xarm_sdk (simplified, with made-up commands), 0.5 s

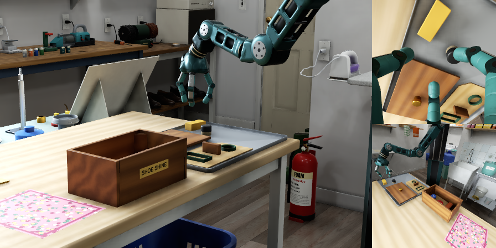R 450 -394 115, 0 1 -100, -80 59 0, 63, tips 0 -40 153, 34 20 153, -34 20 152. Base. Camera 334 1629 512, 7 -97 -23, -100 -7 1
arm.set_servo_cartesian([450.1, -394.1, 114.5, 179.8, 0.7, -126.5])
arm.set_gripper_position(360)
arm.move_thumb(0.0, -40.0, 152.6)
arm.move_index(34.3, 19.8, 152.9)
arm.move_middle(-34.0, 19.6, 152.4)
base.move(0.0, 0.0, 0.0)

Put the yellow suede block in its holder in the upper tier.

arm.set_servo_cartesian([439.0, -434.7, 69.4, 179.9, 0.0, -130.0])
arm.move_thumb(0.0, -39.7, 152.7)
arm.move_index(34.6, 20.3, 153.0)
arm.move_middle(-34.0, 19.2, 152.3)
base.move(-0.1, 0.0, 0.0)
